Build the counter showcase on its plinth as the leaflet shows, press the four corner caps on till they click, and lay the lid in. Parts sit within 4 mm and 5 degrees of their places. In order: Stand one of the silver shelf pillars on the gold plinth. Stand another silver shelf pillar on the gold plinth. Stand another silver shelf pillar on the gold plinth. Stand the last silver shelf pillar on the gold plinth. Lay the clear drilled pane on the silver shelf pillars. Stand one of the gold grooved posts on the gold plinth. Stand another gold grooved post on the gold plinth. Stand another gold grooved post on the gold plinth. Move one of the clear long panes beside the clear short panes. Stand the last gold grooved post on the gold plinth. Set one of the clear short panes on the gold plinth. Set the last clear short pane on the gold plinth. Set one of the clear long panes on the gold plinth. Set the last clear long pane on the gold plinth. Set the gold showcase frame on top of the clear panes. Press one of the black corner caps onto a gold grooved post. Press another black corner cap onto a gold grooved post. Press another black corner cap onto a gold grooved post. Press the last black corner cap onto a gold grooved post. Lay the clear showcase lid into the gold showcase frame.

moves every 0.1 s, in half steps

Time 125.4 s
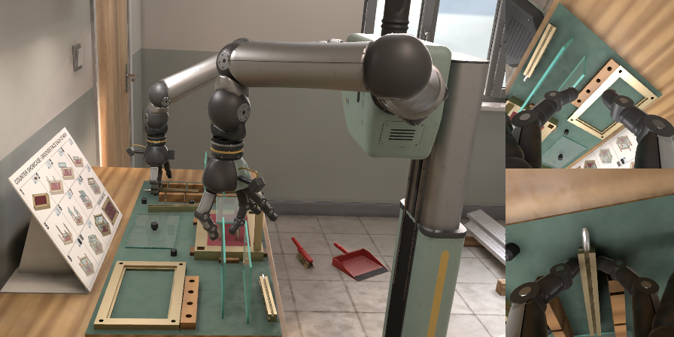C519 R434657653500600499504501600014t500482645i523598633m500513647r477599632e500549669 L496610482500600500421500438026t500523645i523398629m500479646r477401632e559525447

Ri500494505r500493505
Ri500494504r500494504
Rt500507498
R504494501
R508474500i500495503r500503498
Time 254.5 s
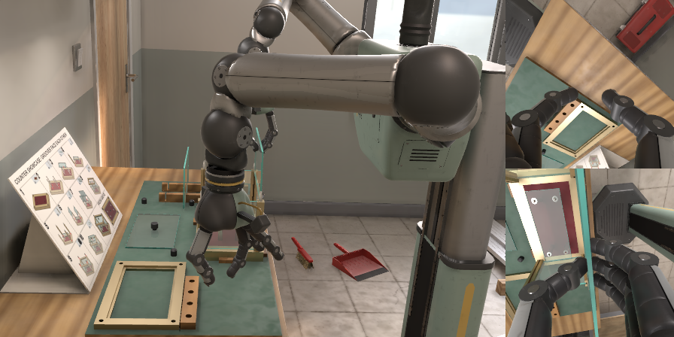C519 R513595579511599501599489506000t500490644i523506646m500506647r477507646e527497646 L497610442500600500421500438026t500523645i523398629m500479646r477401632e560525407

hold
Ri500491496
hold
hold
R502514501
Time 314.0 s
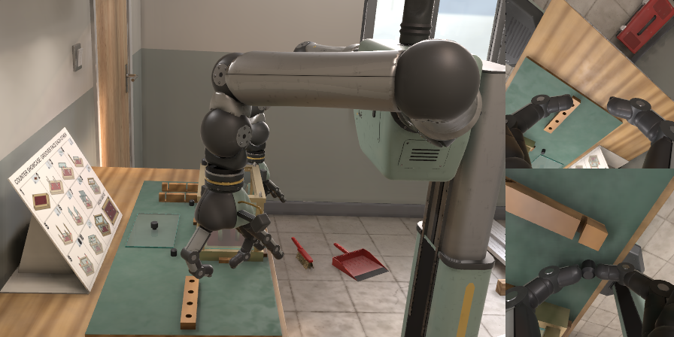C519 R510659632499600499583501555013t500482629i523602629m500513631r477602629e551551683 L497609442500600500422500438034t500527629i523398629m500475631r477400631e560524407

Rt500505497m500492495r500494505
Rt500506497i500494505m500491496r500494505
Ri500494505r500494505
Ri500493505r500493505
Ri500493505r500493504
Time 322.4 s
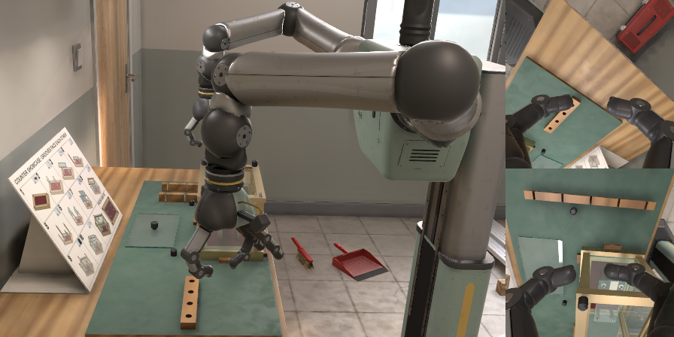C519 R473612627499600499598502519027t500477629i523602629m500522630r477603629e534522669 L497609442500600500422500438034t500527629i523398629m500475631r477400631e560524407

R443528531502534501500
R453556526502532501500e463518477
R473580515501524502500e468530482
R490594505499516502500e473550492
R501592502499512502500e478562498
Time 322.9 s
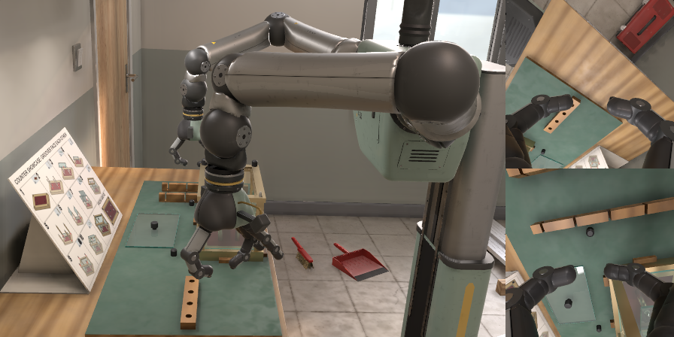C519 R464632632499600500600501495027t500477629i523602629m500522630r477603629e525529665 L497609442500600500422500438034t500527629i523398629m500475631r477400631e560524407

R504582501499510502500
R504570501499508502500
R504556499500506500500e487542494
R502540499e494536500
R502526501499502502500e496522499
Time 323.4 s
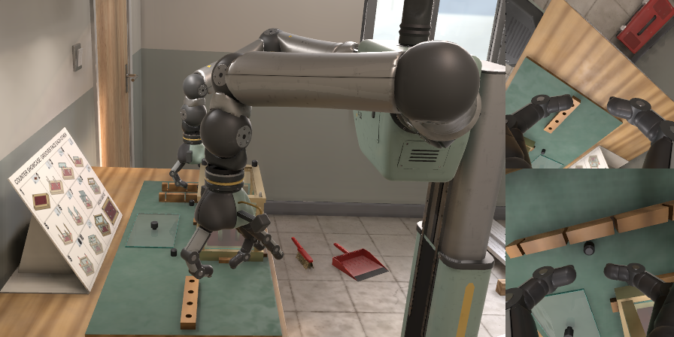C519 R464648632499600500599501489027t500477629i523602629m500522630r477603629e523541665 L497609442500600500422500438034t500527629i523398629m500475631r477400631e560524407

R502512501e497506497
hold
hold
hold
R502514501
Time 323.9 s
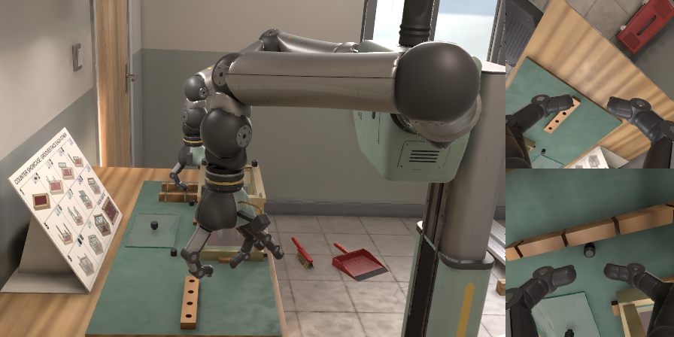C519 R464649632498600500599502489027t500477629i523602629m500522630r477603629e523541665 L497609442500600500422500438034t500527629i523398629m500475631r477400631e560524407

R502530501
R502538501
R502536501
R502530501
R502518501
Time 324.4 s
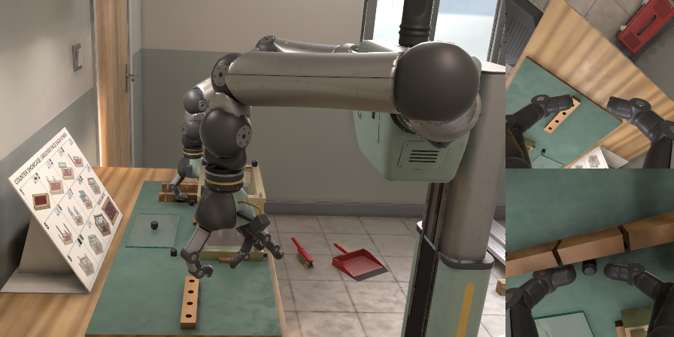C519 R464659632499600500599501489027t500477629i523602629m500522630r477603629e521546663 L497609442500600500422500438034t500527629i523398629m500475631r477400631e560524407

R502508501
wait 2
Rt500501500m500499500
Rt500504500m500495500
hold
Rt500504500m500495500
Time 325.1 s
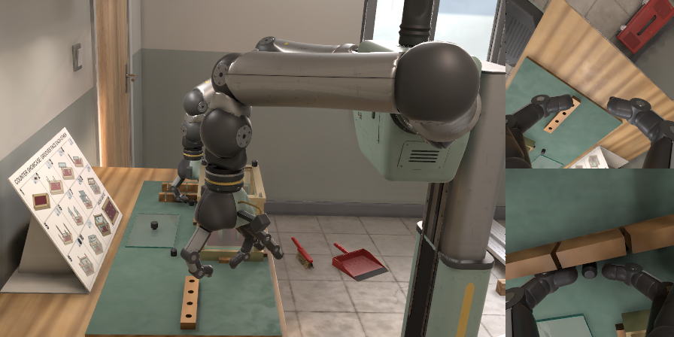C519 R464659632498600500599502489022t500479629i523602629m500519630r477603629e520547663 L497609442500600500422500438034t500527629i523398629m500475631r477400631e560524407

Rt500503500m500495500
Rt500503500m500495500
Rt500503500m500495500
Rt500504499m500495500
Rt500500499m500499499
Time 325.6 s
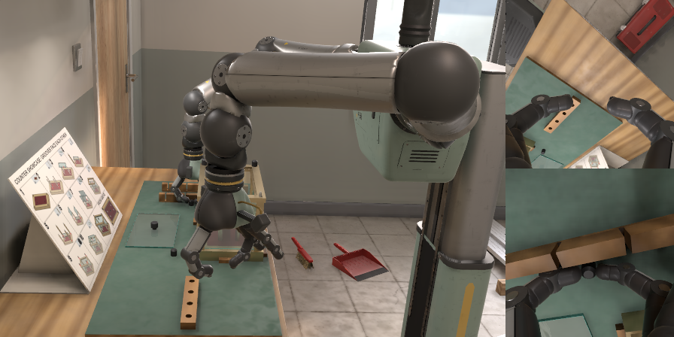C519 R464659632498600500599502489013t500483630i523602629m500513631r477603629e520547663 L497609442500600500422500438034t500527629i523398629m500475631r477400631e560524407

Rt500502498i500499501m500496497r500498501
Rt500503497i500495504m500493495r500495504
Rt500505497i500494505m500492496r500494505
Rt500505497i500494505m500492496r500494505
Rt500505498i500494505m500492497r500494505
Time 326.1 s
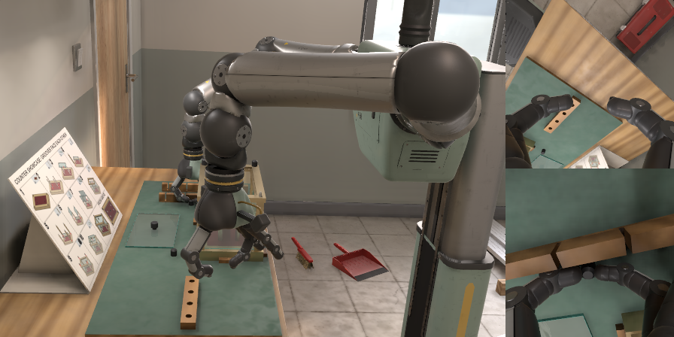C519 R464659632498600500599502489011t500483628i523597634m500512629r477597634e520547663 L497609442500600500422500438034t500527629i523398629m500475631r477400631e560524407

Ri500494505r500494505
Rt500505498i500493505r500493505
Rt500506498m500491496r500493504
R502494501r500496503
R502474501i500496503r500494503
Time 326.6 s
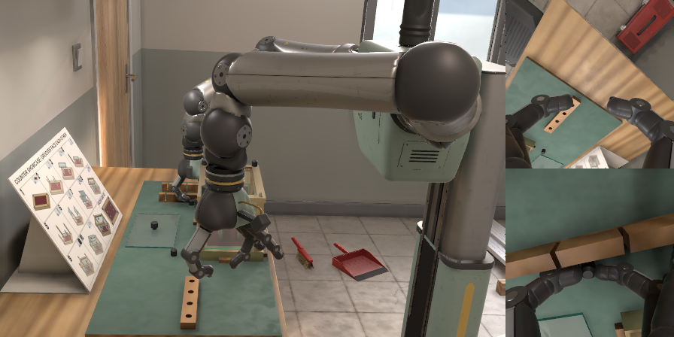C519 R465659632499600500599501489011t500484629i523591639m500512630r477590639e520546663 L497609442500600500422500438034t500527629i523398629m500475631r477400631e560524407

R502448501500502500500i500496503r500494504
R502420499500504500500r500497502
R504402499500504500500i500500499r500496502
R504396499500504500500i500501499r500499500e513454506
R502396499500506500500e512454503
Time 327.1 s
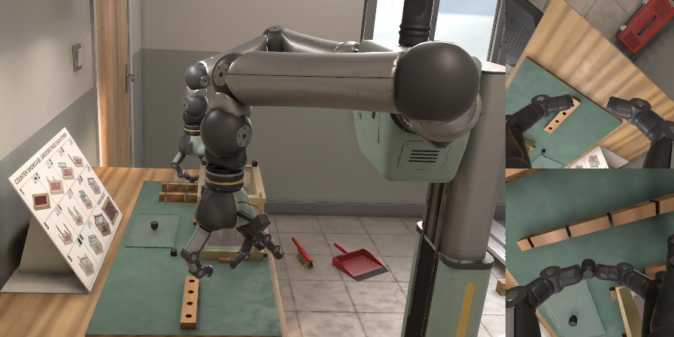C519 R465638632498600500599502486011t500484629i523587641m500512630r477583643e525537667 L497609442500600500422500438034t500527629i523398629m500475631r477400631e560524407

R502394499501506498500i500496502r500498501e510458501
R504398495501506498500e508450494
R506402479501508498500r500496502e503438484
R509412461501510498500i500496502e497434474
R515440434500512500500e485452466
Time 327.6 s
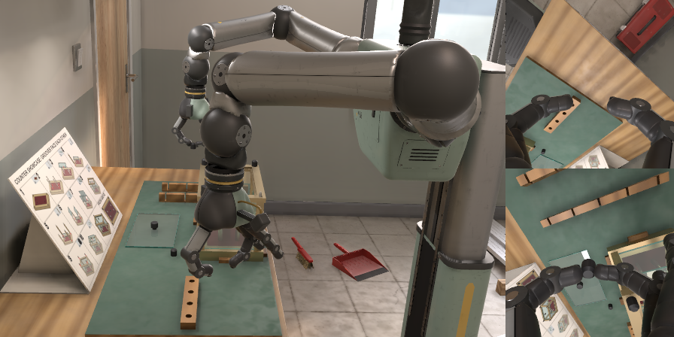C519 R466611628498600500598501479011t500484629i523583643m500512630r477580644e528522665 L497609442500600500422500438034t500527629i523398629m500475631r477400631e560524407

R518470409500514500500i500496502m500490495r500498500e474468461
R519490399500516500500e465468448
R518496397500516500500e462472443
R519498397500516500500e462484445
R519500397498516499500e460492445
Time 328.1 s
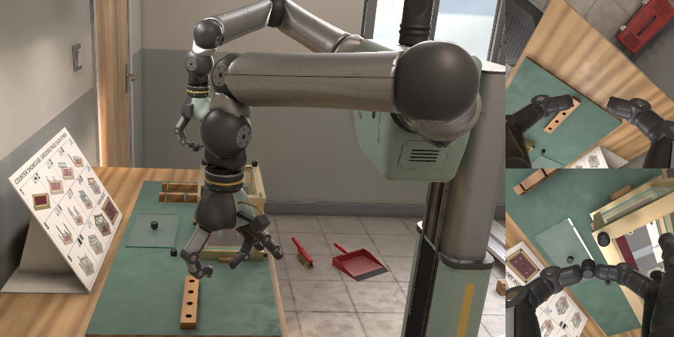C519 R470607601498600501594502465010t500484629i523580645m500512631r477578644e520514653 L497609442500600500422500438034t500527629i523398629m500475631r477400631e560524407

R519500399498516499500
R519498399498516499500
R519498399500516500500
R519500397500514500500e469484420
R519500399498514499500e476476416
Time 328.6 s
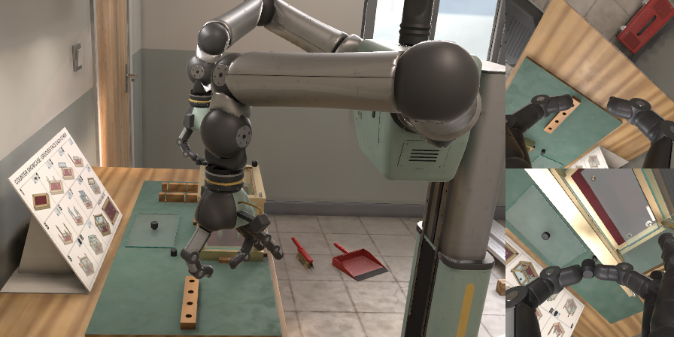C519 R475607572499600501587501451010t500484629i523579645m500512631r477578644e510512634 L497610442500600500422500438034t500527629i523398629m500475631r477400631e560524407

R519498406498514501500e479486423
R516496415499514502500
R514500429500512500500 L503498503
R511512447498510499500
R508522467498510499500
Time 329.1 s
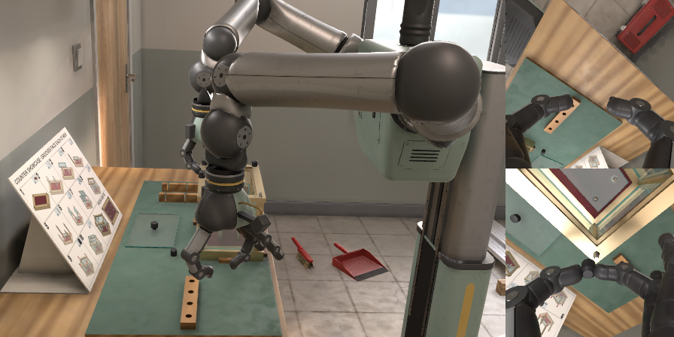C519 R479608550499600500581501441010t500484629i523579645m500512631r477578644e505511616 L497610441500600501422501438034t500527629i523398629m500475631r477400631e560524407

R504522485
R503516497498504501500
R503508503
hold
hold
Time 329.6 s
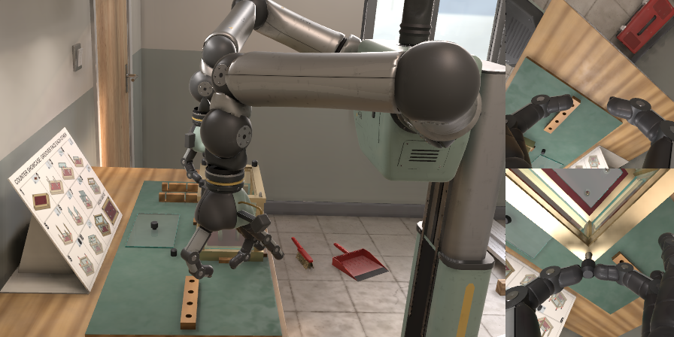C519 R480612548498600499578501438010t500484629i523579645m500512631r477578644e504514614 L497609442500600500422500438034t500527629i523398629m500475631r477400631e560524407

hold
R501500502
R503502503502500501500
R503504503
R503506503
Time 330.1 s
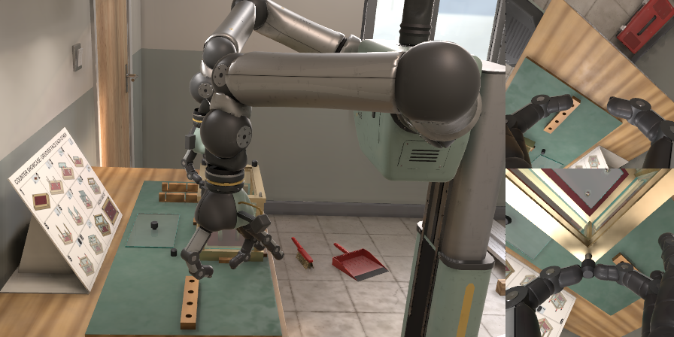C519 R480613548498600500578502438010t500484629i523579645m500512631r477578644e504514614 L497609441500600501422501438034t500527629i523398629m500475631r477400631e560524407

R503506505499500502500
R503508505
R503508503
R504508501
R504506501
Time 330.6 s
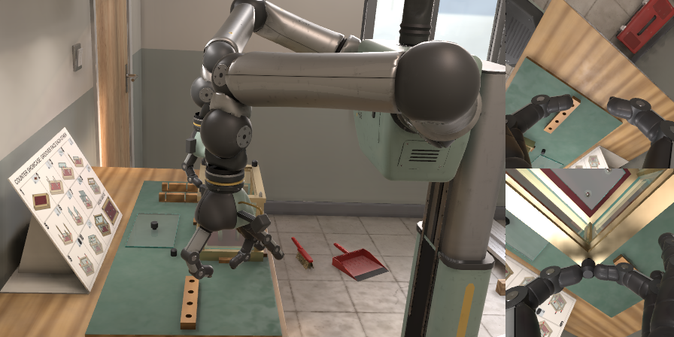C519 R480615548498600500578502438010t500484629i523579645m500512630r477578644e503515614 L497609441500600501422501438034t500527629i523398629m500475631r477400631e560524407

R501508502
R501508502
R503508503
R503506503
R503504503
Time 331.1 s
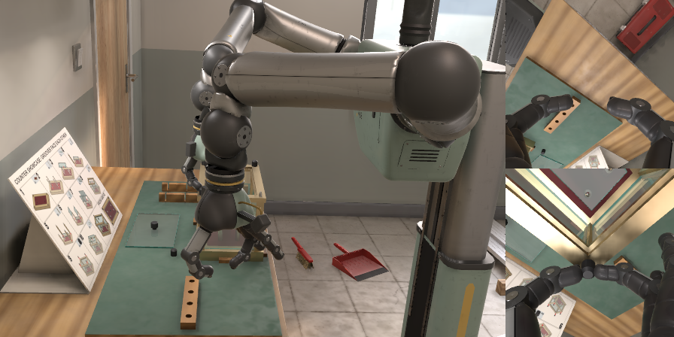C519 R480617548497600500578502438010t500484629i523579645m500512630r477578644e503517614 L497609441500600501422500438034t500527629i523398629m500475631r477400631e560524407

R503504503
hold
hold
R501498502
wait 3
Rt500503499m500494496
Rt500501500m500499500
Rt500499500m500501500
hold
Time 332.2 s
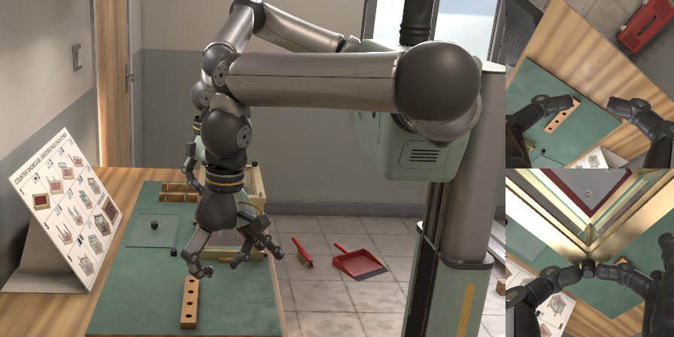C519 R480617548498600500578502438013t500482629i523579645m500513631r477578644e503517614 L497609441500600501422501438034t500527629i523398629m500475631r477400631e560524407

Rt500499500m500501500
Rt500499500
Rt500495500i500502499m500505500r500502499
Rt500490501i500511494m500510499r500511494
Rt500492500i500514492m500509500r500517491
Rt500496500i500513492m500505500
Rt500500499i500511492r500513491
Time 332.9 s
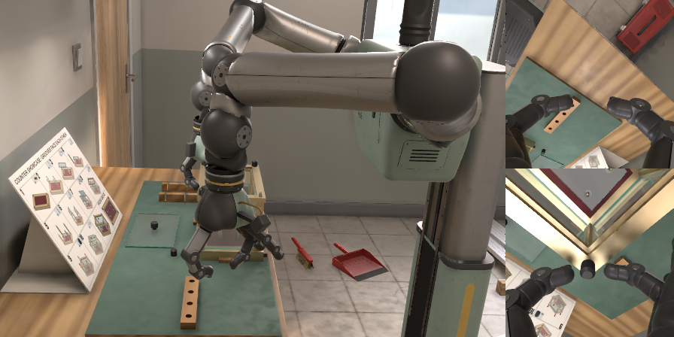C519 R480617548498600500578502438030t500475629i523592638m500522631r477593637e503517614 L497609441500600501422501438034t500527629i523398629m500475631r477400631e560524407

Rt500502500i500509493r500508493
Ri500508493r500506494
Rr500504497
hold
Rr500501499
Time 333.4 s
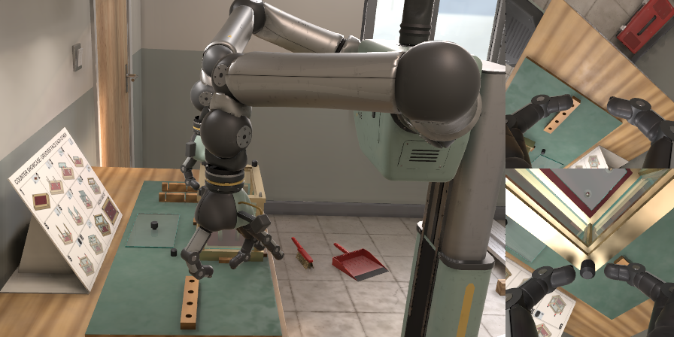C519 R480617548498600500578502438028t500476629i523602630m500522631r477603629e503517614 L497609441500600501422501438034t500527629i523398629m500475631r477400631e560524407

hold
R501492502500502500500
R501472502500506500500r500504497
R497464503501514498500r500504496
R493478504500524494500
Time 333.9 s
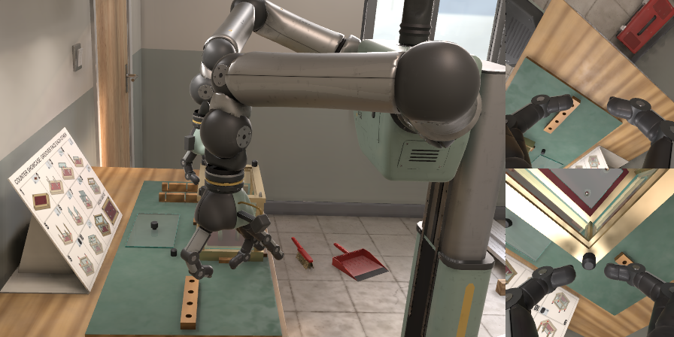C519 R480613548498600501575502434028t500476629i523602629m500522631r477601630e504515614 L497609441500600501422501438034t500527629i523398629m500475631r477400631e560524407

R487492502500532492500m500499500r500501499
R485498502501536490500e497500482
R485500502501536490500e500492477
R485498502500536492500e498500485
R486498504500534492500e495512490
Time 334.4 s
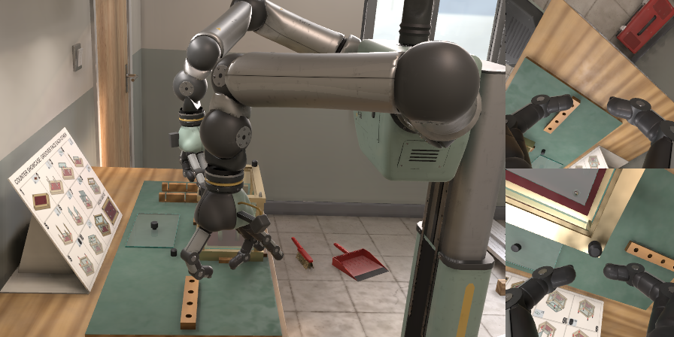C519 R475612548508600500549496413027t500476629i523602629m500521631r477603629e503515611 L497610441500600501422501438034t500527629i523398629m500475631r477400631e560524407

R486498506501534490500e494516492
R486500504501536490500e493518490
R487500502500536492500e495508488
R487498502500536492500e500498487
R486498504500536492500e497504489
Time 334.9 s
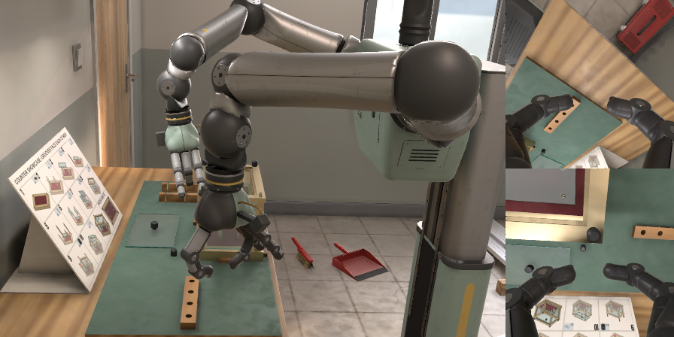C519 R471612549516599497517494402027t500476629i523602629m500521631r477603629e502517609 L497610441500600500422500438034t500527629i523398629m500475631r477400631e560524407

R486498504500534492500
R486498504501536490500
R486500504501536490500
R486500504500536492500e496512493
R487498502500536492500e498504491
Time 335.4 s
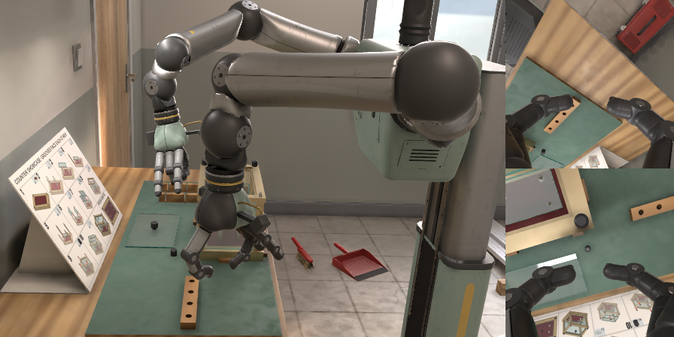C519 R467612549523597491482495402027t500476629i523602629m500521631r477603629e501521608 L497610441500600500422501438034t500527629i523398629m500475631r477400631e560524407

R486500504500536492500e497508495
R488512505498534491500
R490536505498534491500
R493562504498534491500
R497584503497528495500
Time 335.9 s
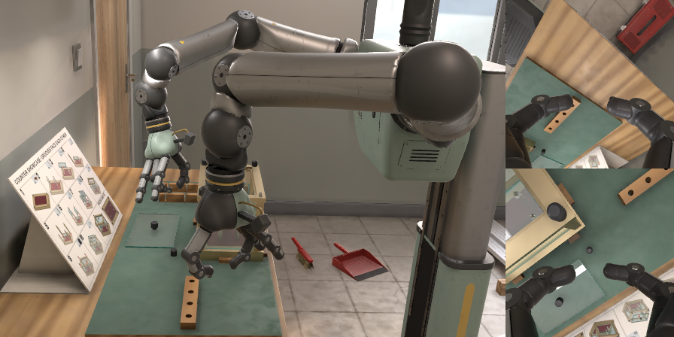C519 R463620549527594482450498413027t500476629i523602629m500521631r477603629e499529610 L497609441500600501422500438034t500527629i523398629m500475631r477400631e560524407

R501598504497522497500
R501592502497518497500
R503580503496516499500
R504566501498514499500
R503552503498510499500
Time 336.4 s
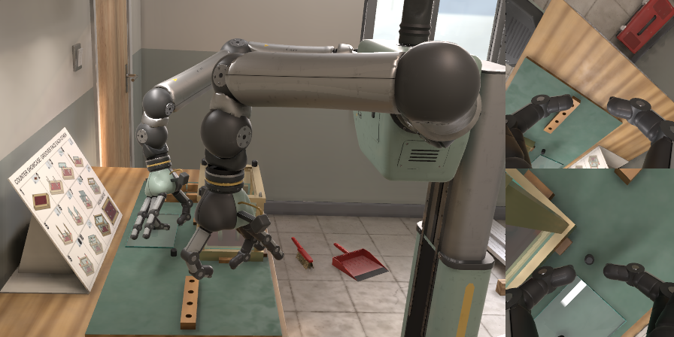C519 R463643549527593475436498423027t500476629i523602629m500521631r477603629e497546613 L497609441500600501422500438034t500527629i523398629m500475631r477400631e561524407

R503536503498508499500
R501522502
hold
hold
hold
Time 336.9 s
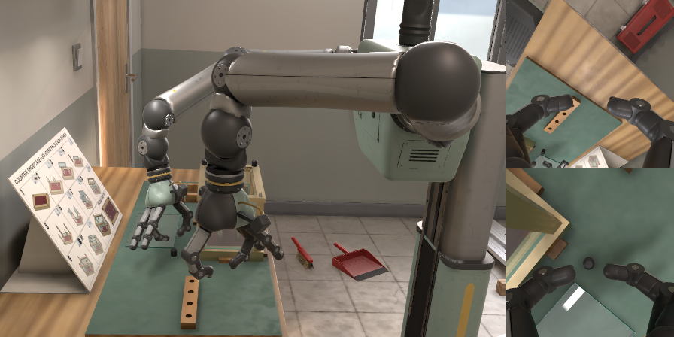C519 R463649549526593473433497426027t500476629i523602629m500521631r477603629e497550613 L497609441500600501422501438034t500527629i523398629m500475631r477400631e560524407

hold
hold
R503498503
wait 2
R503514503
R503530503
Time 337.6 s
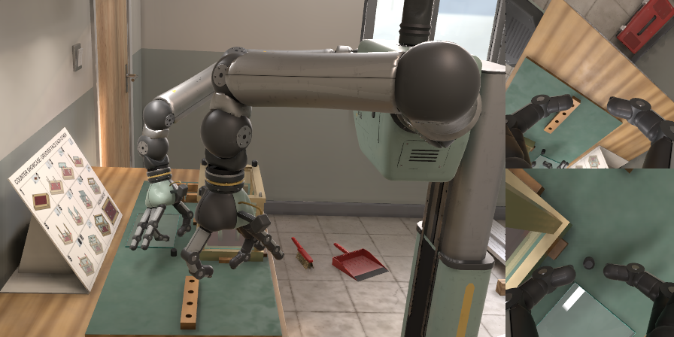C519 R463650549526593473433497426027t500476629i523602629m500521631r477603629e497551613 L497609441500600501422500438034t500527629i523398629m500475631r477400631e560524407

R501538502
R501536502
R503528503
R503518503
R502508501
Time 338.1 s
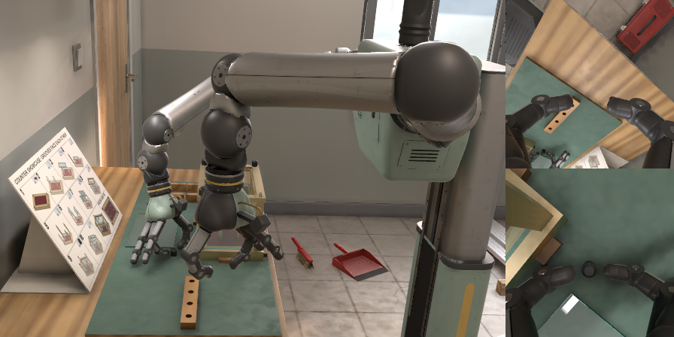C519 R463659550526593473433498426027t500476629i523602629m500521631r477603629e497557611 L497610441500600501422501438034t500527629i523398629m500475631r477400631e560524407

hold
hold
Rt500502500m500498500
Rt500505500m500495500
hold
R503498503t500504500m500495500
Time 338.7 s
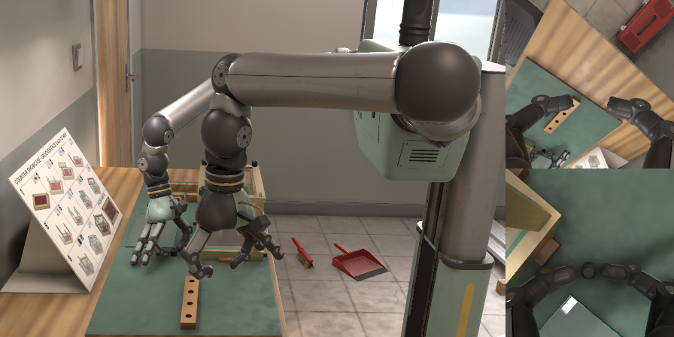C519 R463660549526593473433498426021t500480629i523602629m500518631r477603629e497557611 L497609441500600501422501438034t500527629i523398629m500475631r477400631e560524407

Rt500503500m500495500
Rt500503499m500495500
Rt500503499m500495500
Rt500504499m500498500
Rt500501499i500499501m500497498r500499501
